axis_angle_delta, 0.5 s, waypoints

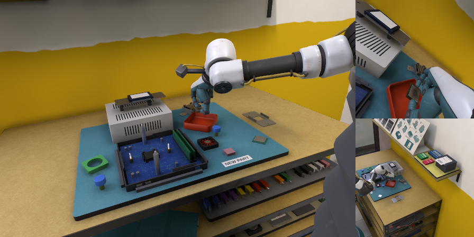R 366 -546 63, 2 -3 -100, 56 -83 3, 19, tips 17 23 106, 17 70 108, 6 44 64, -10 42 57, -22 41 52. Base. Camera 233 118 356, 28 -86 -42, -96 -27 -7

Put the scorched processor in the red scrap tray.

position: -0.1 -0.3 -0.6; rotation: -0.83 -0.31 -0.45 0.1; gripper: 0.4; thumb: 0.0 0.2 -0.1; index: 0.1 -0.5 -0.2; middle: 0.0 0.0 0.0; ring: 0.0 -0.1 0.1; little: 0.0 0.0 0.0
base: 0.0 0.0 0.0
